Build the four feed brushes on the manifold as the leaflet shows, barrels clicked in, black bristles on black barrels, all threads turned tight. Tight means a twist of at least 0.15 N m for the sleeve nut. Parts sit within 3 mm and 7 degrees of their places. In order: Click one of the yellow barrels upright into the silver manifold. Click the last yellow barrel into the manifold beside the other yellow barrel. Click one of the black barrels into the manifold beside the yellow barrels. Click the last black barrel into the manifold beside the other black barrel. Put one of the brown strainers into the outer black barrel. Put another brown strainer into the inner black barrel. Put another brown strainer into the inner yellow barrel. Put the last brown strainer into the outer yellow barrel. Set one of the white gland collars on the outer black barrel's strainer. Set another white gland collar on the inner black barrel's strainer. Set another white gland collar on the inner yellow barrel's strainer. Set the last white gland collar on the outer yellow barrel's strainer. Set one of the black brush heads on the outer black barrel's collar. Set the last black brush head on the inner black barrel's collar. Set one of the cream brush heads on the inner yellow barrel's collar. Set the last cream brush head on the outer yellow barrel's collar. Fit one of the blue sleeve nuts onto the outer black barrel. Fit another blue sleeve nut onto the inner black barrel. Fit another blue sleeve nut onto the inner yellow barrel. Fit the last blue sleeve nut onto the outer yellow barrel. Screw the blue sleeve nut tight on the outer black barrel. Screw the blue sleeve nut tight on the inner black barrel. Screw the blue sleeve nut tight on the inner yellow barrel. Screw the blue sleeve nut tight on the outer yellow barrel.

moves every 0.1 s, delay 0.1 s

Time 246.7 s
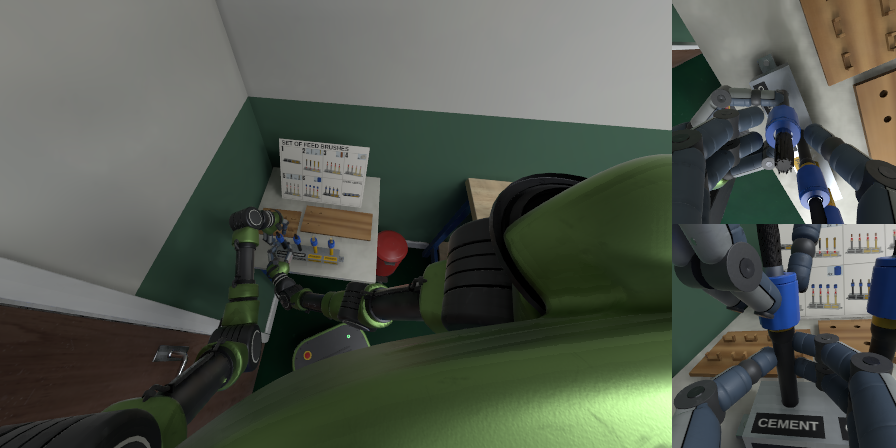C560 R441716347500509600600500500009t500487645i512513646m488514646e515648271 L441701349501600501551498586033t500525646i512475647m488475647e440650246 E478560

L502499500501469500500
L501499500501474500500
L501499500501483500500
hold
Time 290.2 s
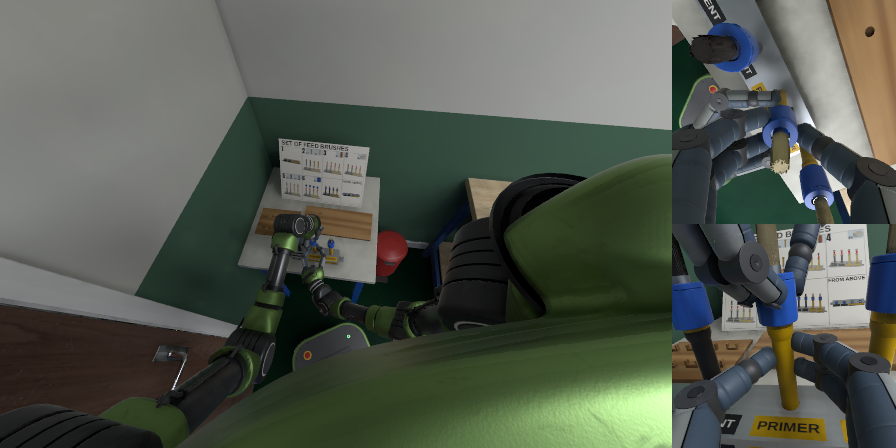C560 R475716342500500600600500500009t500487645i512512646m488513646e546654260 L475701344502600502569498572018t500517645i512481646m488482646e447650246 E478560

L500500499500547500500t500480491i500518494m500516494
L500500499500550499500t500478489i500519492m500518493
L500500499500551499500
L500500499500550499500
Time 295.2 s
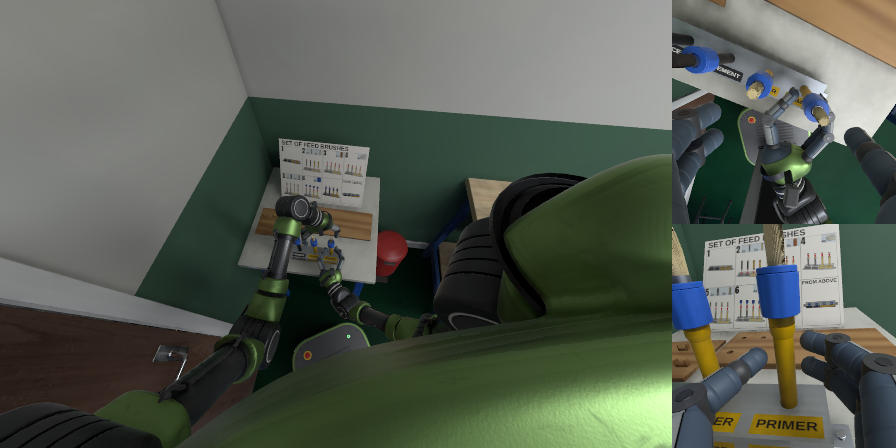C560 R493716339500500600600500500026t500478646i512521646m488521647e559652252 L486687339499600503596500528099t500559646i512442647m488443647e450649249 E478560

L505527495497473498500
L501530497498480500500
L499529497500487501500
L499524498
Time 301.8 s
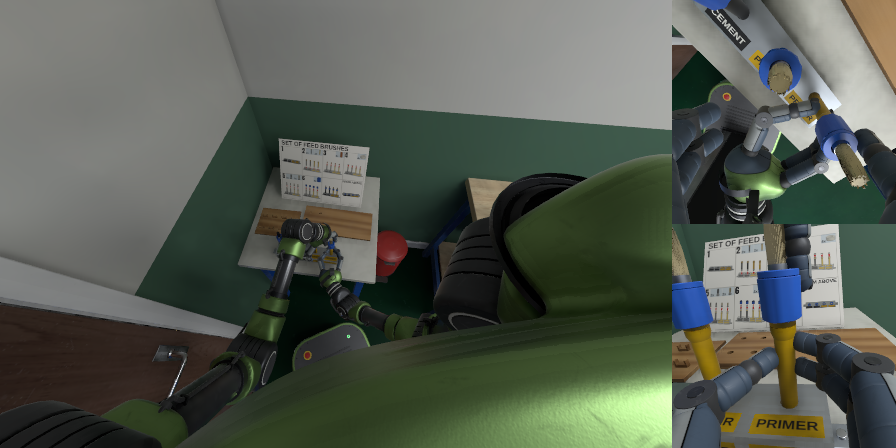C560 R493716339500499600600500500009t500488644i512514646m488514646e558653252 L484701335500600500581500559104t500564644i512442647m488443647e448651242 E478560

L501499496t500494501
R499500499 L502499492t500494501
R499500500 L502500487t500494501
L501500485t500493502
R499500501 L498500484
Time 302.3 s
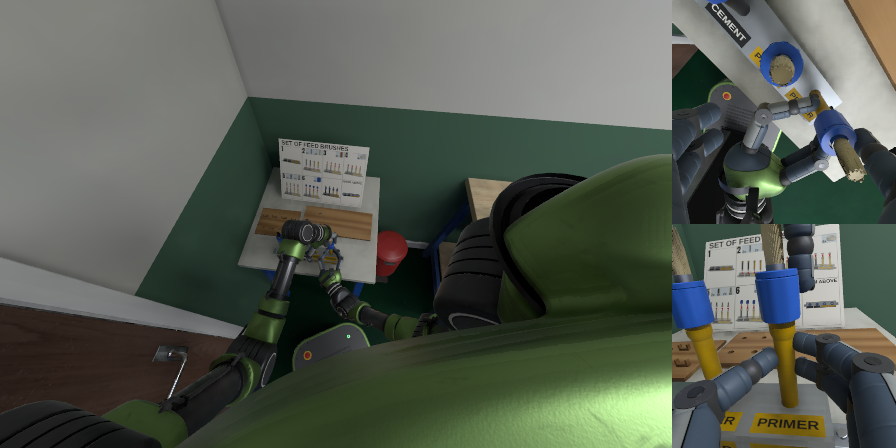C560 R492716339500500600600500500009t500488644i512514646m488514646e558653252 L484701333500600500581500559103t500562645i512442647m488443647e448652239 E478560

L494500486t500492502
L490500489
L487500493t500493501
L486500498t500494500
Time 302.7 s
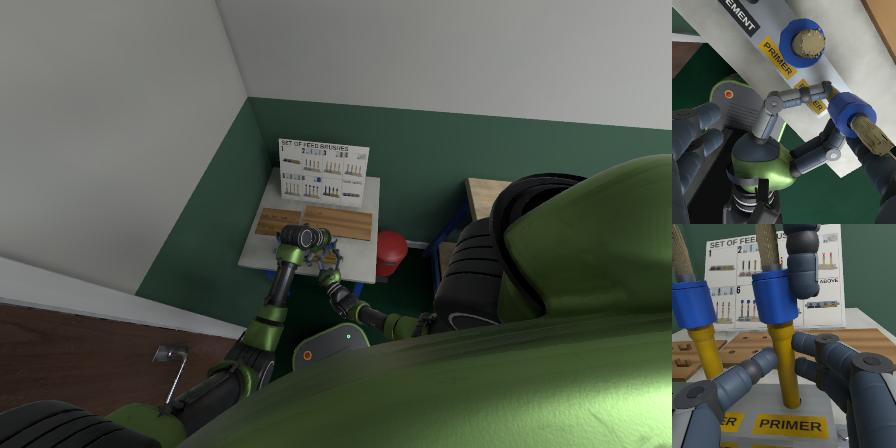C560 R492716340500500600600500500009t500487645i512513646m488514646e558653252 L483701329500600500581500558099t500559646i512442647m488443647e446652236 E478560

L485499503
L486499507
L488499511t500500499
L491499514t500503500
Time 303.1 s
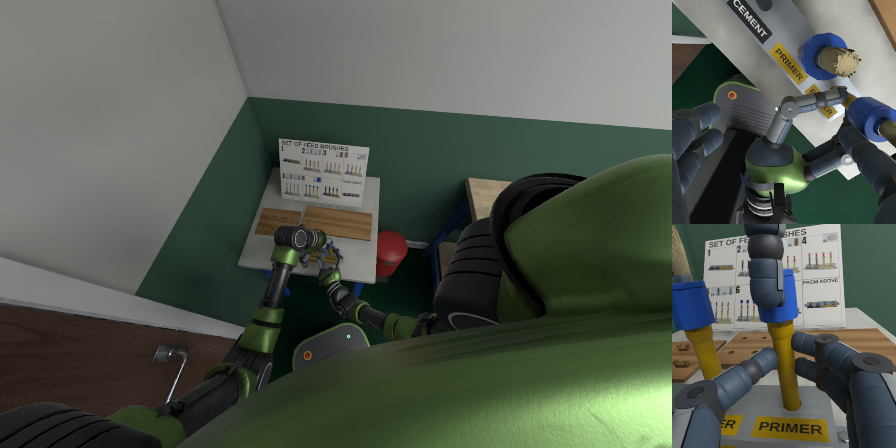C560 R492716340500500600600500500009t500488645i512513646m488514646e558653252 L479701330500600499582500558093t500552646i512442647m488443647e446652236 E478560

L495498515t500506500
L500498515t500508500
L504498513t500509499
L508498511t500510499
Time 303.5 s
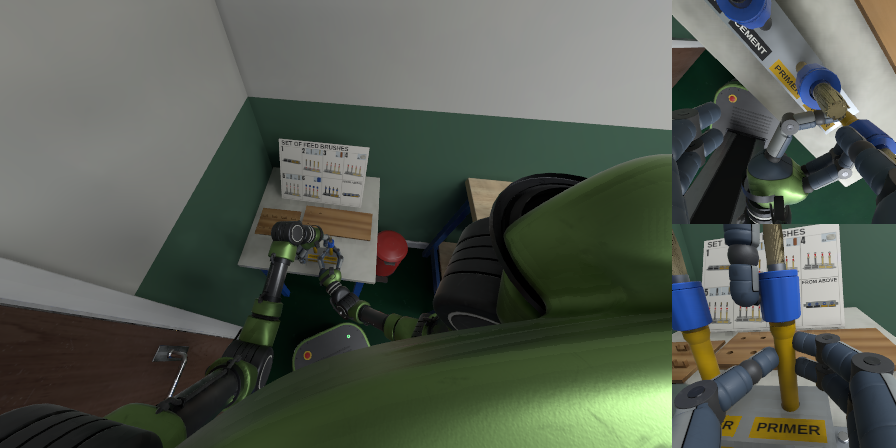C560 R492716340501500600600500499009t500488644i512514646m488514646e558653252 L477701334500600499581500558092t500551647i512442647m488443647e446652240 E478560

L512499508t500512498
Rt500527484i500472484m500472485 L514499503t500513498
L516499499t500512498
L515499494t500509498
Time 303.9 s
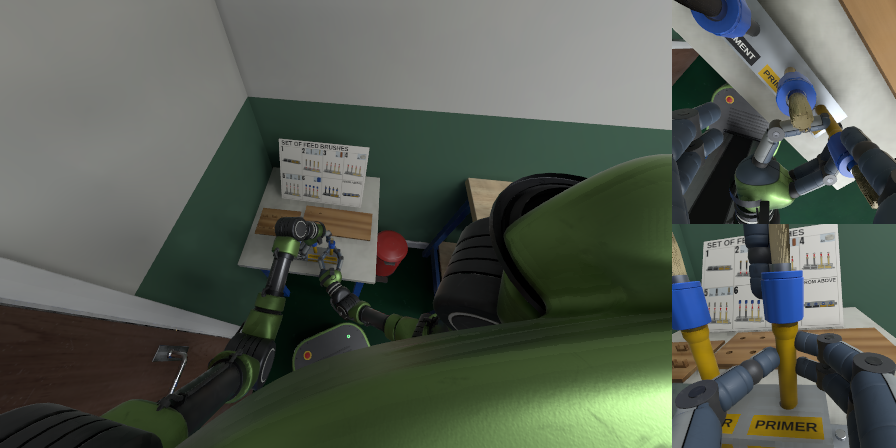C560 R493716340500500600600500500009t500489644i512515646m488514646e558653252 L480701337500600500581500559100t500560646i512442647m488443647e447651243 E478560

L513499490
L509499487t500500499
L506499486t500496501
L502499485t500494501
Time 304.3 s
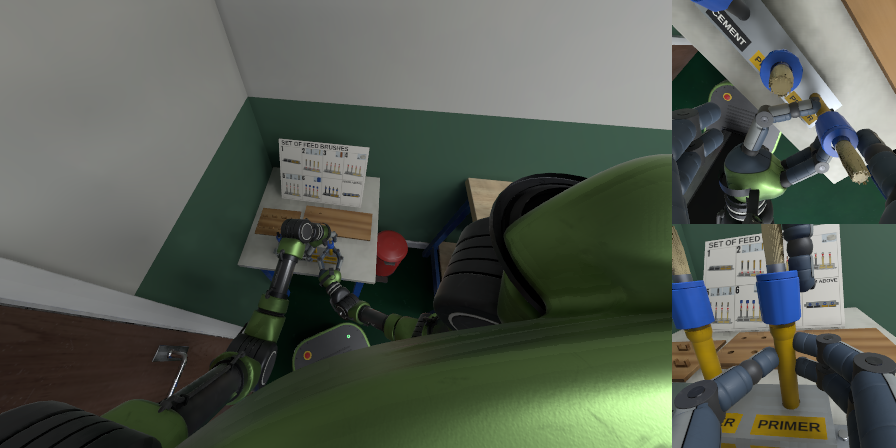C560 R492716340500500600600500500009t500488644i512514646m488514646e558653252 L484701334500600500581500559106t500566644i512442647m488443647e448651240 E478560

L499499485t500493502
L494500487t500493502
Ri500474486 L491500490t500493502
L488500494t500493501
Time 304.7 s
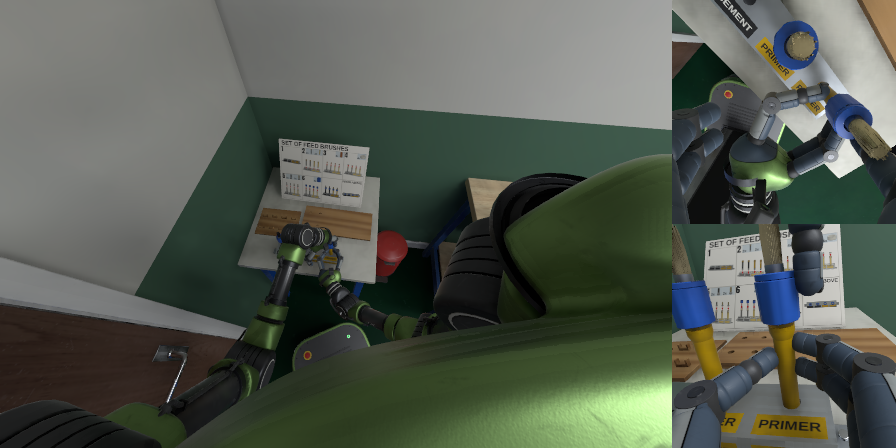C560 R492716340500500600600500500009t500488645i512514645m488514646e558653252 L484701330500600500581500558102t500562645i512442647m488443647e447652236 E478560

L486500497
L481500502
L475499508t500496500
L476499516
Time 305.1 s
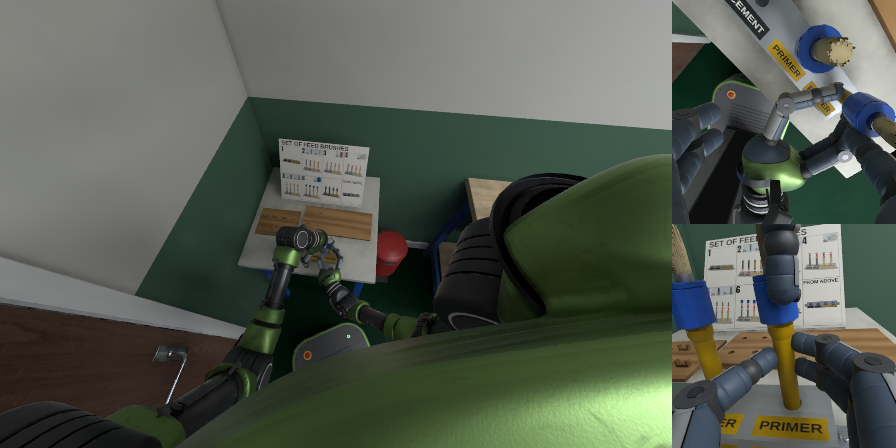C560 R492716340500500600600500500009t500487645i512513645m488514646e558653252 L479701329500600500582500557097t500557646i512442647m488443647e446653235 E478560

L486499526
L503499528t500503500
L518499525t500504500
L528499514
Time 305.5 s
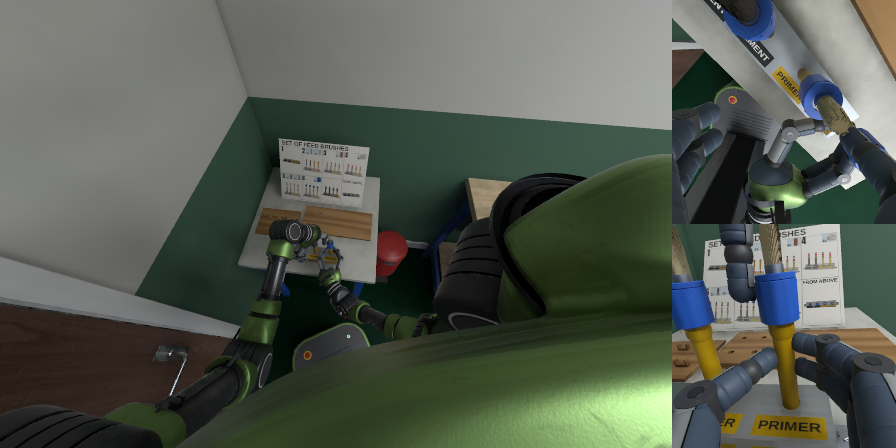C560 R492716340500500600600500500009t500488645i512513645m488514646e558653252 L476701337500600500581500558096t500556646i512442647m488443647e447651243 E478560

L532499499t500503500
L528499492t500501500
L517500491
hold
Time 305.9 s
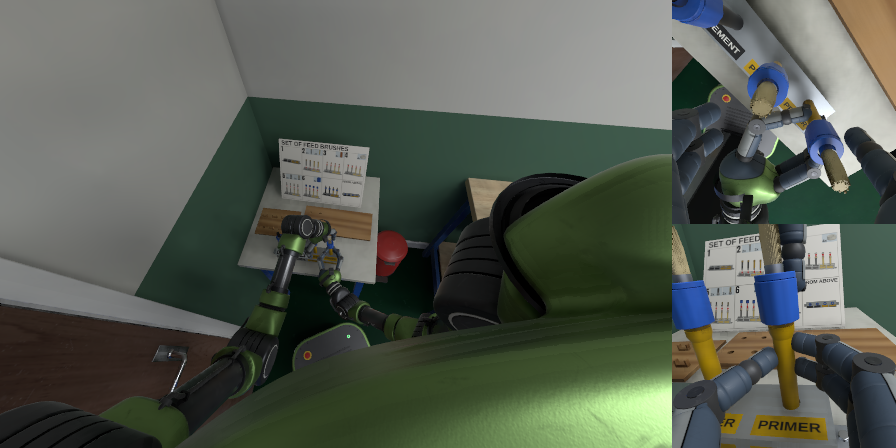C560 R492716340500500600600500500009t500488645i512513645m488514646e558653252 L485701338500600500581500558099t500559646i512442647m488443647e449650244 E478560

hold
L500499499
hold
Lt500497500i500504500m500503500
L502499500t500489500i500512500m500511500
L503499501t500489500m500511500
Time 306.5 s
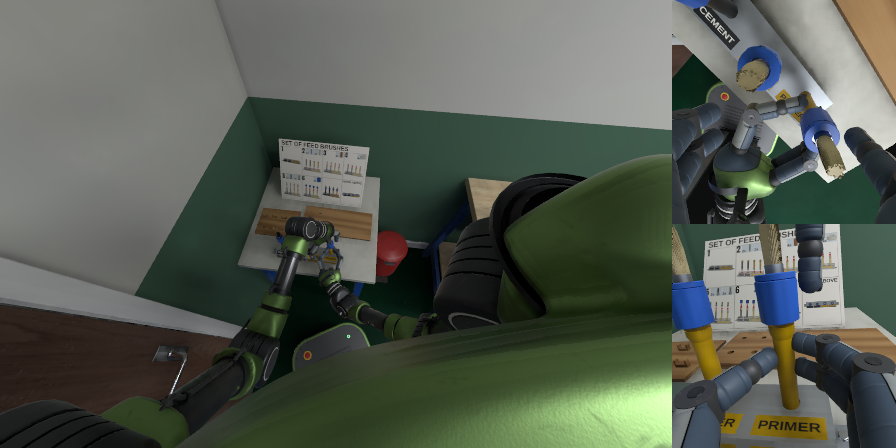C560 R492716340500500600600500500009t500488645i512513645m488514646e558653252 L486701337500600500581500558096t500557646i512444647m488444647e449650244 E478560

L504499502t500489500i500512500m500511500
L504500503t500489500i500512500m500511500
L504500503t500489500i500512500m500512500
L504499502t500501500i500512500m500512500
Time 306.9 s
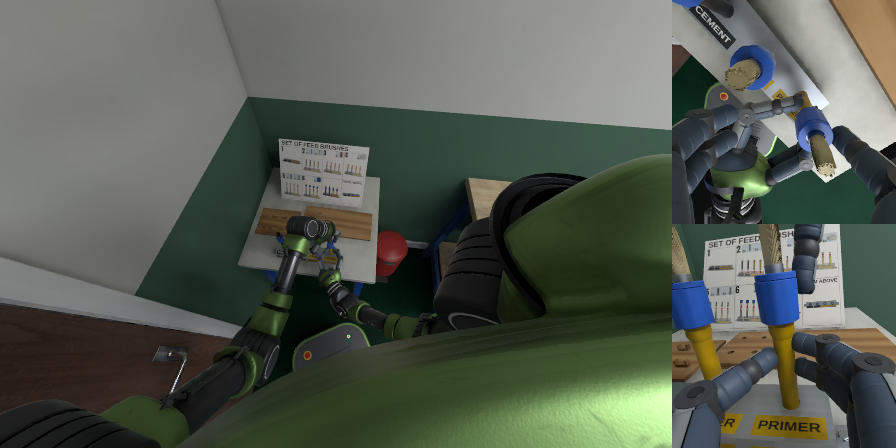C560 R492716340500500600600500500009t500488645i512513645m488514646e558653252 L488701338500600500581500558067t500543646i512460647m488458647e450650245 E478560

L504499502501500499500i500512500m500512500
L504499502i500512500m500512500
L504499502t500493499i500501499m500501499
L503499501t500479497i500507498m500507498
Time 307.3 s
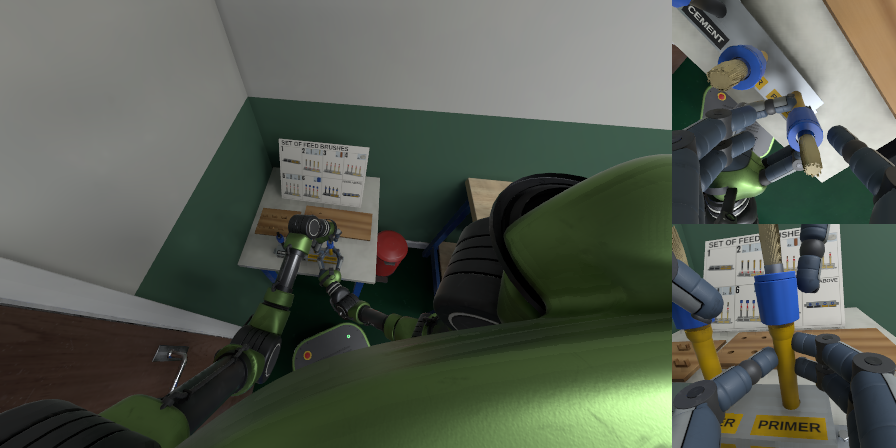C560 R492716340500500600600500500009t500488645i512513645m488514646e558653252 L489701339501600500581499559055t500545646i512473647m488472647e450650246 E478560

L503499501t500495500i500503500m500504500
L503499501t500493501
L503499501t500492499i500504499m500504499
L503499502t500476493i500515495m500515495
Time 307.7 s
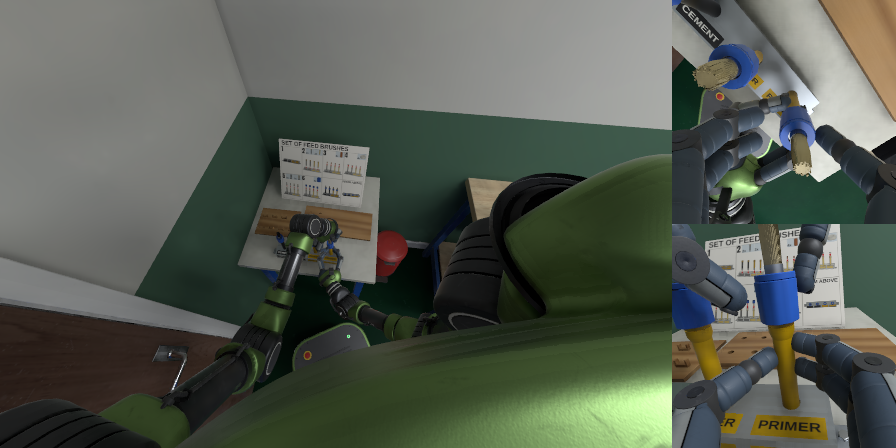C560 R492716340500500600600500500009t500488645i512513645m488514646e558653252 L490701340501600500581499558039t500533646i512476646m488476647e451649247 E478560

L503500501t500498500i500500501m500500501
L502500501t500492498i500504499m500504499
L502499500t500502502i500492502m500493502
L502499500501500499500t500501502i500495501m500495501
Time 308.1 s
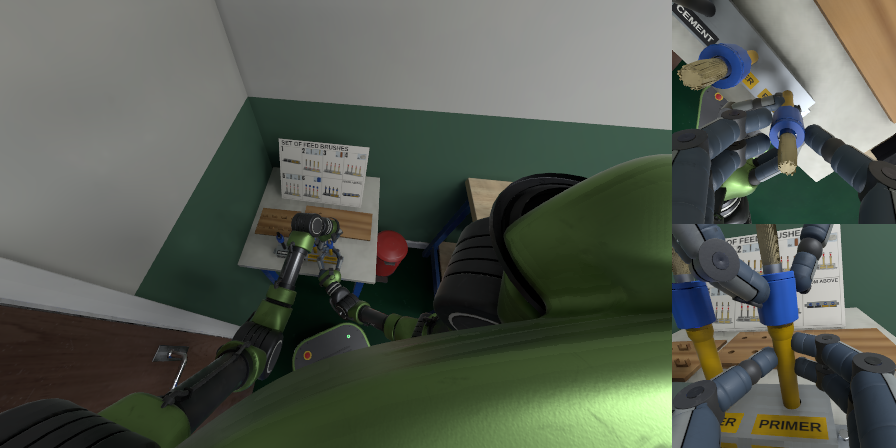C560 R492716340500500600600500500009t500487645i512513645m488514646e558653252 L491701341501600501581499558024t500523644i512482645m488482645e451649248 E478560

L502499501
hold
L501500501
L501500500
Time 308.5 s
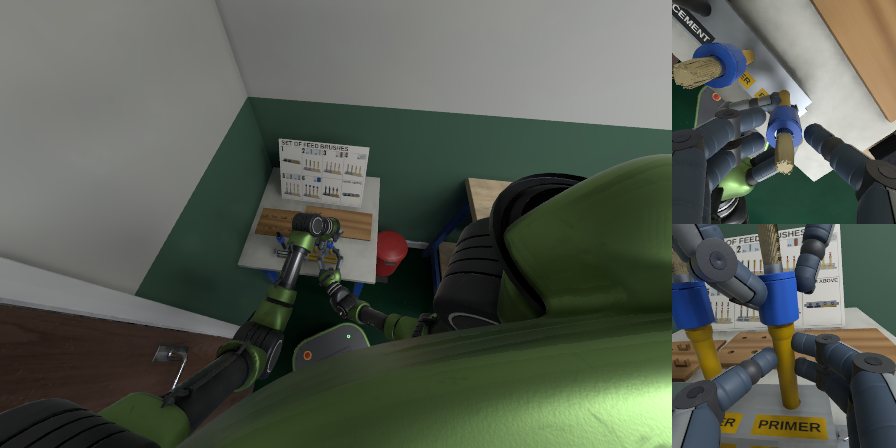C560 R492716340500500600600500500009t500487645i512513645m488514646e558653252 L492701342502600501581498558031t500525646i512477646m488477646e451649248 E478560

Rt500528485i500475487m500472484
L501499499t500499499
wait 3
Lt500496500i500504500m500504500
L500499499500501499500
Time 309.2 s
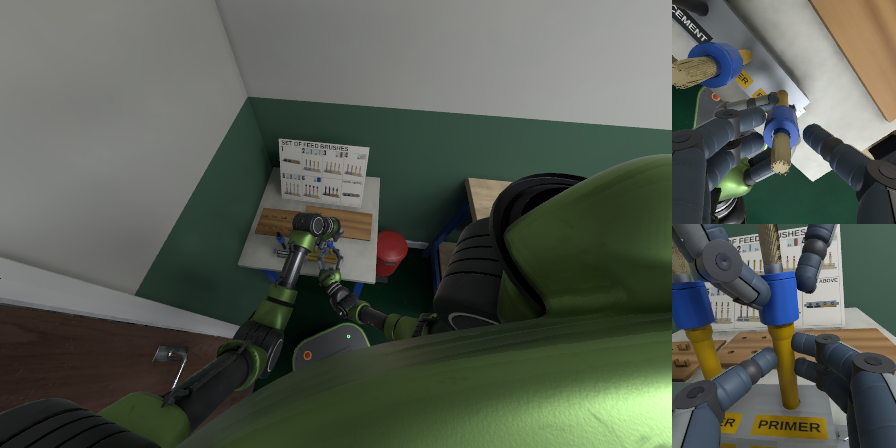C560 R492716340500500600600500500009t500487645i512513645m488514646e558653252 L493701342502600501581498558028t500523645i512478646m488477646e451649248 E478560

Lt500496500i500504500m500504500
L500499499500502500500t500496500i500501500m500504500
Lt500496500i500499500m500504500
L500500499500503500500t500499500i500501500m500501500
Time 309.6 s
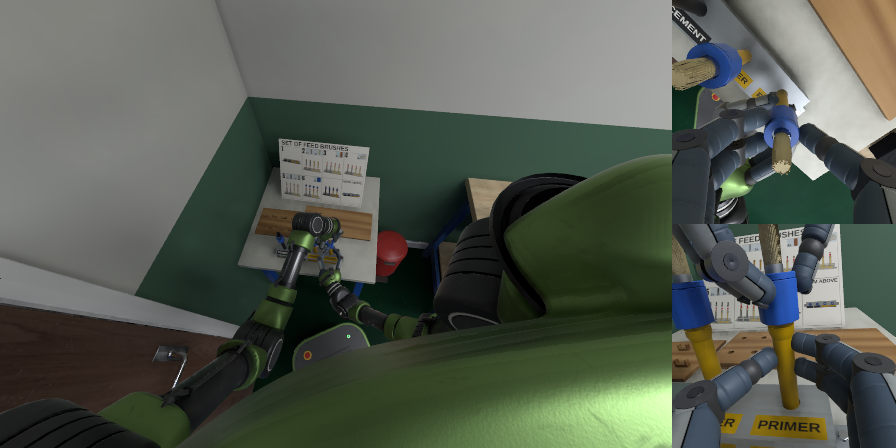C560 R492716340500500600600500500009t500487645i512513645m488514646e558653252 L493701342502600501582498557021t500519645i512480647m488481647e451649249 E478560

L500500499500509500500t500492497i500508498m500506498
L499501499500516500500t500484493i500514496m500513495
L499501499500527500500i500512496
L500501499500535500500t500485494i500513496m500513496
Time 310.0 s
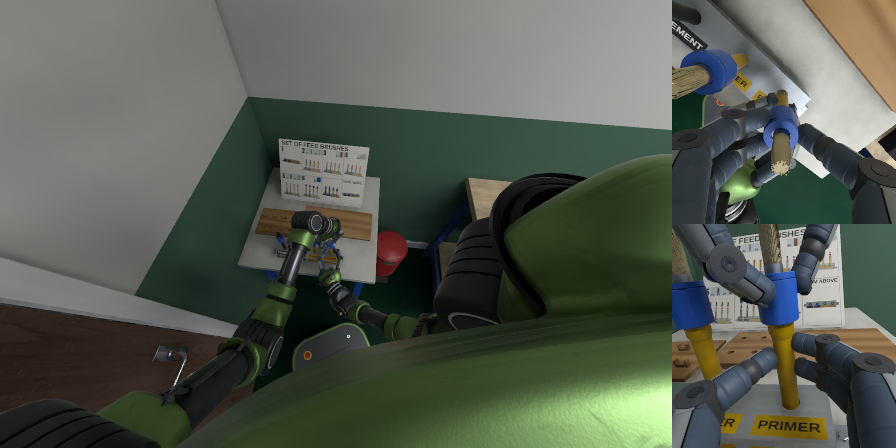C560 R492716340500500600600500500009t500487645i512513645m488514646e558653252 L493701342502600501590498544018t500517644i512481646m488483646e451648251 E478560

L500501499500541499500t500483493i500514495m500514495
L500500499500543499500t500481492i500516494m500516494
L500500499500543499500t500479490i500518493m500517493
L500500499500542499500
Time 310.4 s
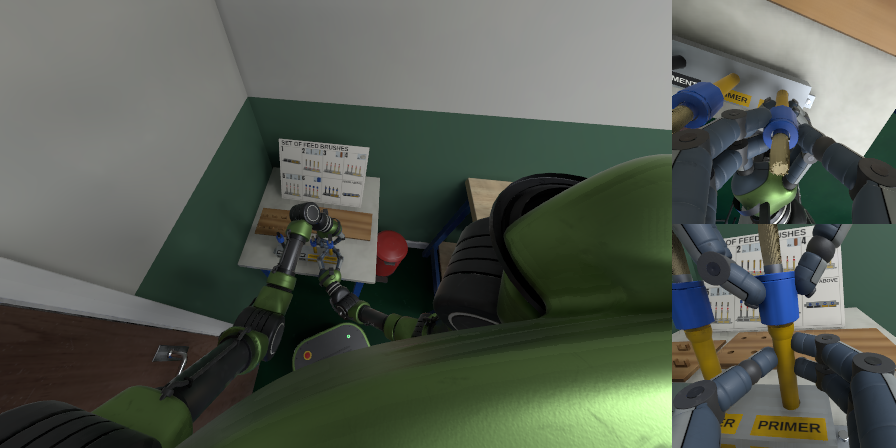C560 R492716340500500600600500500009t500487645i512513645m488514646e558653252 L493701342502600500600498499017t500517644i512482646m488483646e452645259 E478560

L500500499500538499500
L499500499500532500500t500480491
L499500498500521500500
hold
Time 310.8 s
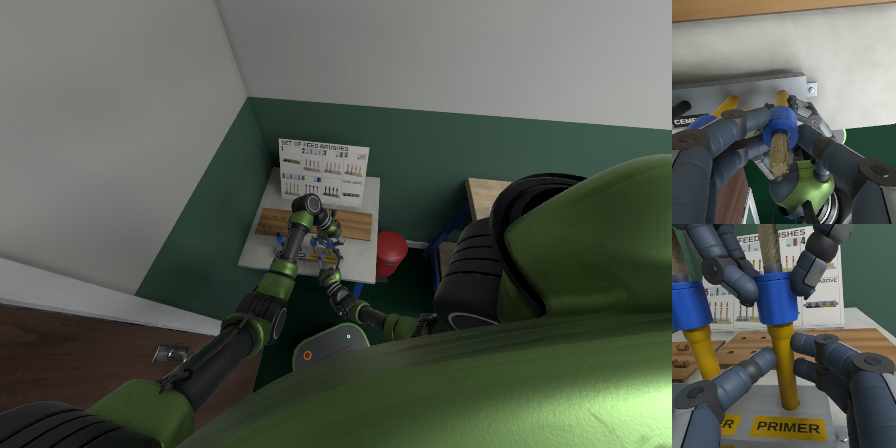C560 R492716340500500600600500500009t500486645i512512645m488513645e558653252 L492701342502600499593498462017t500517644i512482646m488483646e454641265 E478560

Rt500530484i500477489
L500500499
hold
hold
Rt500516493i500488495m500486494 L500500499500501500500
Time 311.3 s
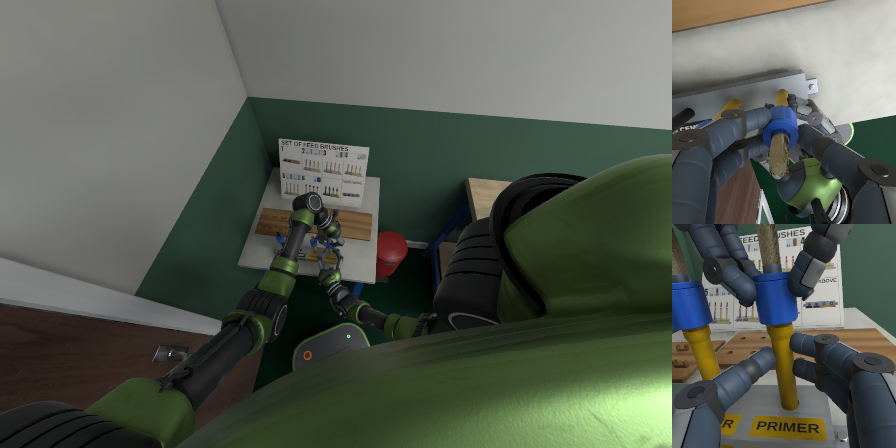C560 R492716340501500600600500499009t500486646i512512644m488513645e558653252 L493701342502600499591498460017t500517644i512482646m488483646e454641266 E478560

Rt500500499i500499500m500499500 L500500498500502500500
Rt500499500i500501500m500501500 L501500497500504500500
Rt500498500i500502500m500502500 L501500497500506500500
Rt500497500i500503500m500503500 L501500497500509499500
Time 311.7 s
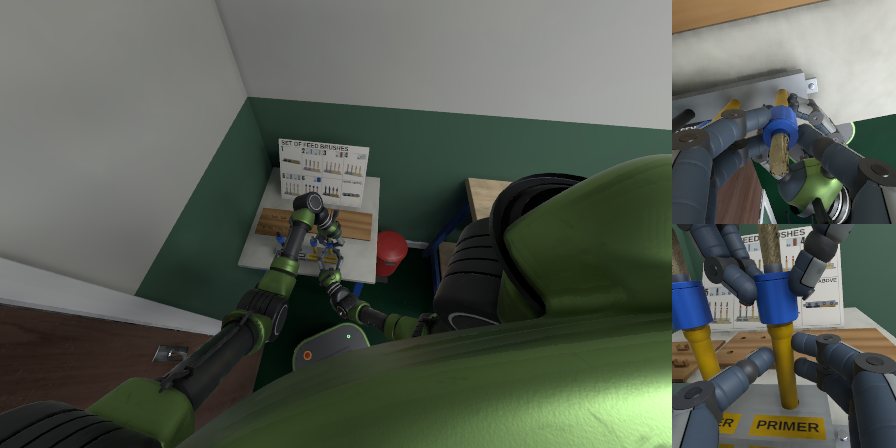C560 R492716340500500600600500500014t500484646i512515645m488515646e558653252 L493701341502600499590498457017t500517644i512482646m488483646e454641266 E478560

R499500499t500493499i500505500m500505500 L500500498500510499500
Rt500495500i500507501m500506501 L500500498500508500500
Ri500507502 L500500499500505500500
Rt500499500i500502501m500502501
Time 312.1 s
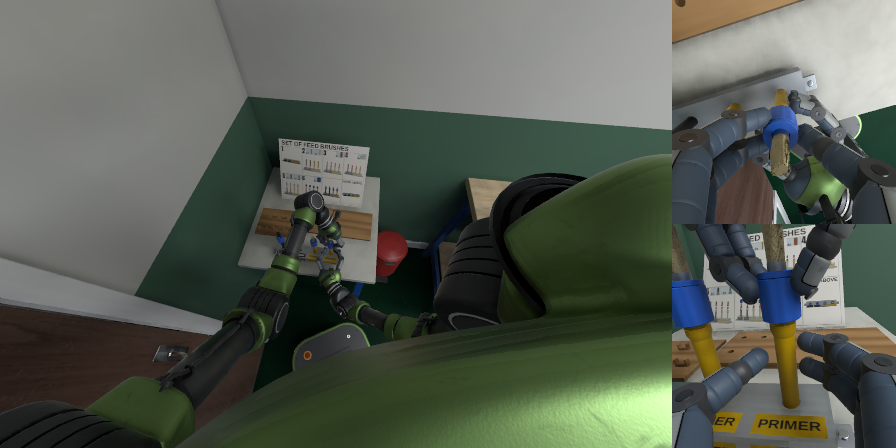C560 R492717340500500600600500500026t500478646i512521646m488521646e558653252 L493701341502600499586498449017t500517644i512482646m488483646e455640267 E478560

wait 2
Rt500498500i500501500m500501500 Lt500485494i500514496m500513496
R500499498 Lt500495498i500505499m500505499
R500499492 Lt500501500i500499500m500499500
R500499484m500501500 L500498498t500502500i500498500m500498500
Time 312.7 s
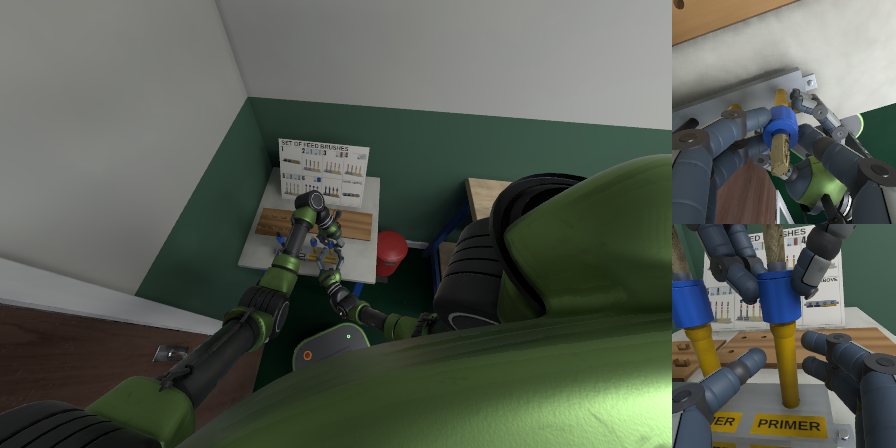C560 R492717339500500600600500500029t500476646i512522646m488522647e558653252 L493701341502600499586498448019t500518644i512481646m488483646e455640267 E478560

R500499472500499500500 L500490498t500503500i500497500m500497500
R501498461500498500500 L499479498i500497500m500497500
R507491453500492500500 L499462499501500499500
R514484449500487500500 L497448499504499497500t500501500i500499500m500498500
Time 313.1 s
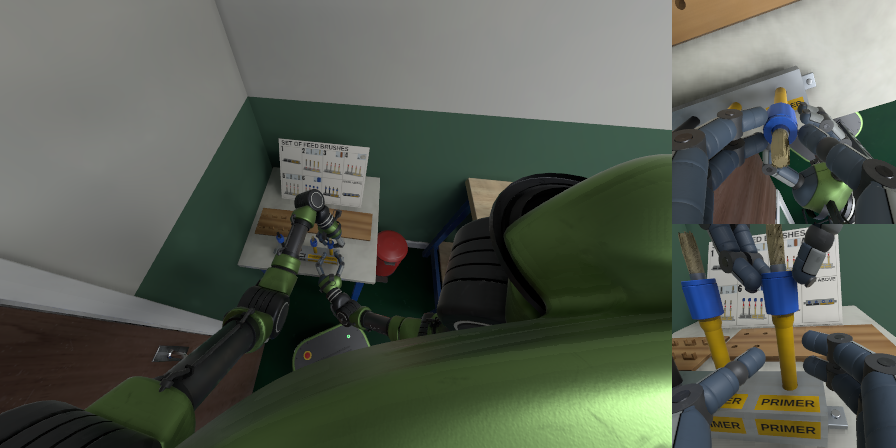C560 R492716330499500600600500501030t500476646i512523646m488523647e566651253 L493698341502600499585497448025t500521644i512478646m488479646e455640267 E478560

R519478451500483500500 L489439501510496495500t500502501
R520477457501482500500 L480435502517494494500t500503501m500498500
R518479465501483500500 L470435503522492494500
R514483473501486500500 L464435504524491495500
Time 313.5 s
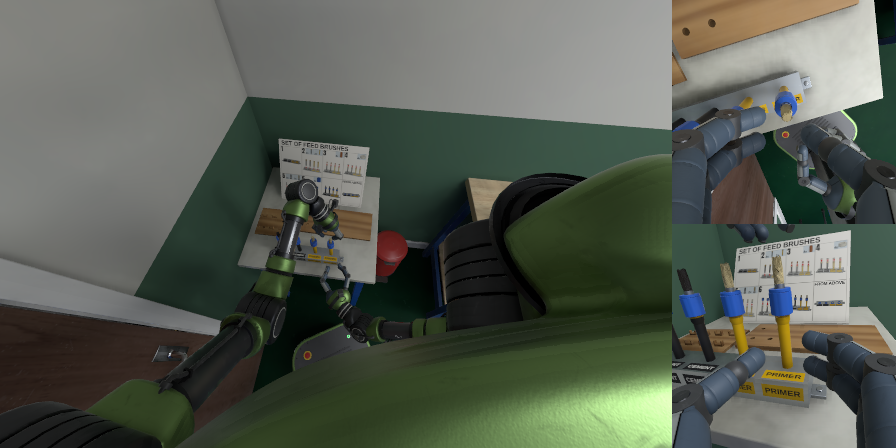C560 R497710315481501598598500519030t500476646i512523646m488523647e584645256 L489678342507599512588499452029t500523645i512477646m488477646e451644261 E478560

R508489483 L461436506525491497500i500499500
R503494491 L461438506525491498500
R501498496500498500500 L464443506523491498500
L468449504520492498500
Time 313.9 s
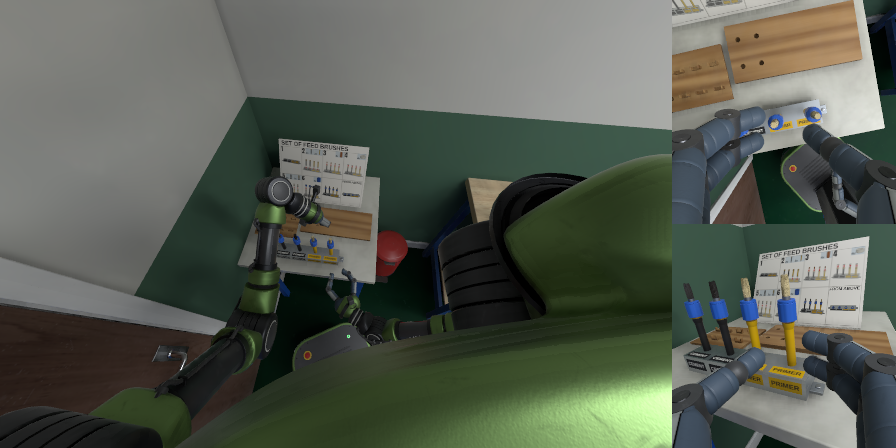C560 R500706310471500596596500529030t500476646i512523646m488523647e590642260 L477658345509592539592508462030t500524645i512477647m488477646e446647255 E478560

L473458503517493499500
L480467502513495499500
L487479501509496500500
L493489500
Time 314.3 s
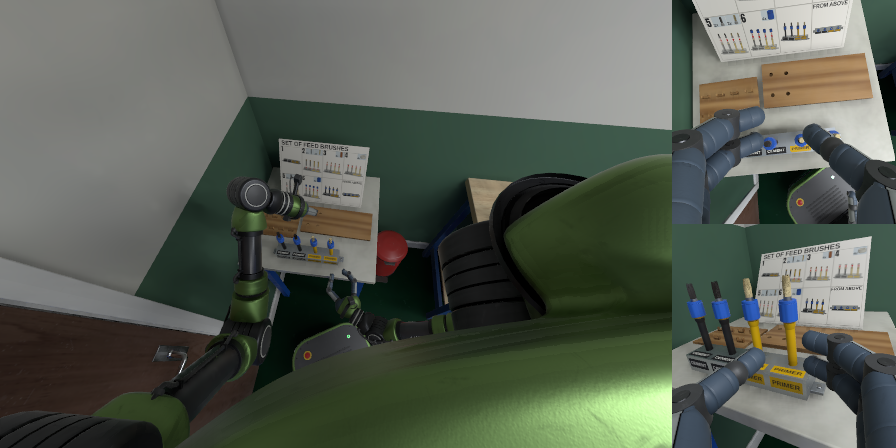C560 R500706310470500595595500530030t500476646i512523646m488523647e591642259 L469644347507583556595512471030t500524645i512476647m488477646e444648253 E478560

L497496499502499500500
hold
hold
hold
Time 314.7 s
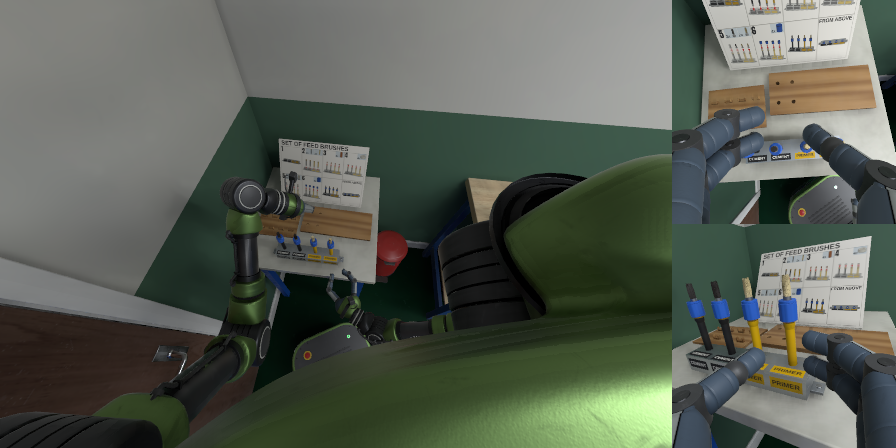C560 R500706310470500596596500530030t500476646i512523646m488523647e591642259 L468642347506581558595513472030t500524645i512476647m488477646e444648252 E478560

hold
R499499498
hold
hold
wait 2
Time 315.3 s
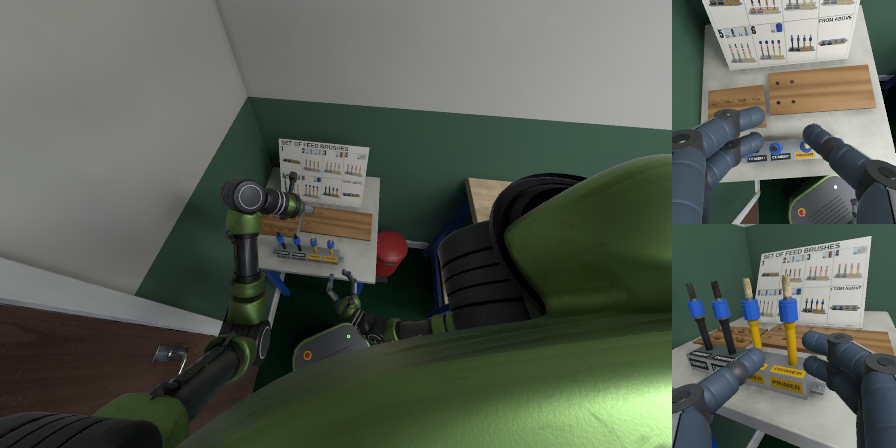C560 R500706310470500596596500530030t500476646i512523646m488523647e591642260 L468642347506581558595513472030t500524645i512476647m488477646e444648252 E478560

hold
R499500498 L499500498
hold
hold
hold
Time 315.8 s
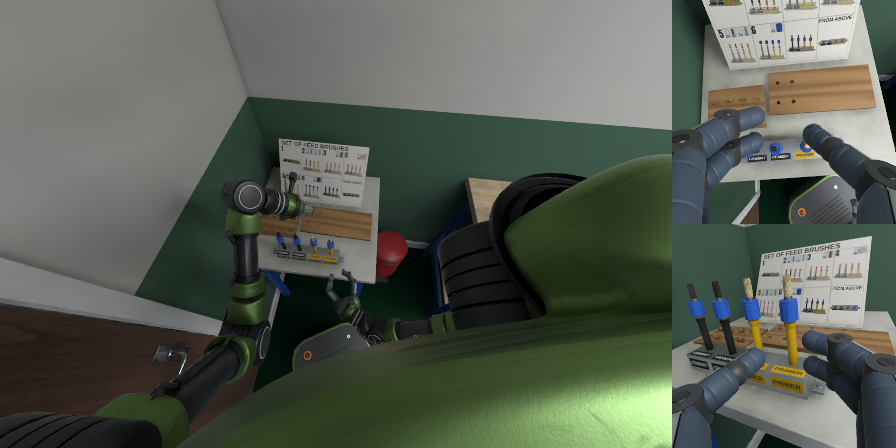C560 R500707310470500596596500530030t500476646i512523646m488523647e591642260 L468642347506581558595513472030t500524645i512476647m488477646e444648252 E478560

hold
L500499498
hold
hold
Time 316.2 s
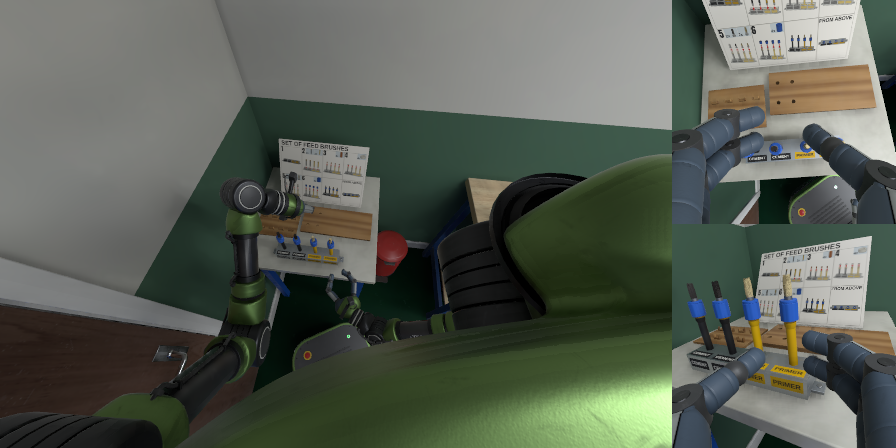C560 R500707310470500596596500530030t500476646i512523646m488523647e591642260 L468642347506581558595513472030t500524645i512476647m488477646e444648252 E478560

hold
hold
hold
hold
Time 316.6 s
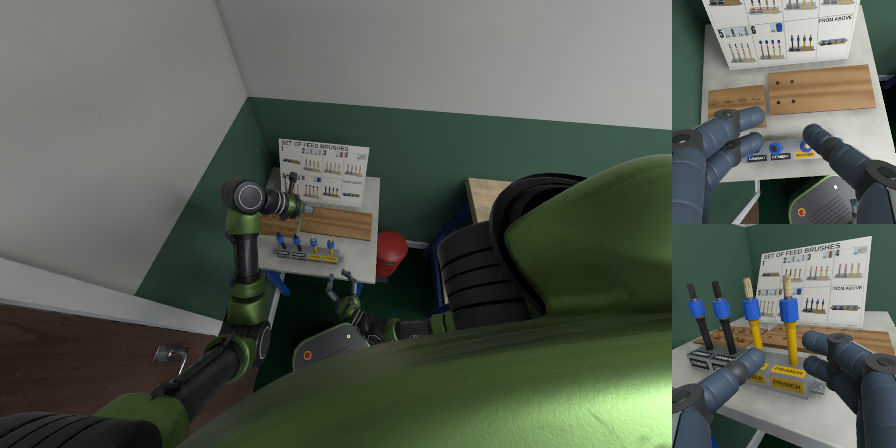C560 R500707310470500596596500530030t500476646i512523646m488523647e591642260 L468642347506581558595513472030t500524645i512476647m488477646e444648252 E478560

done
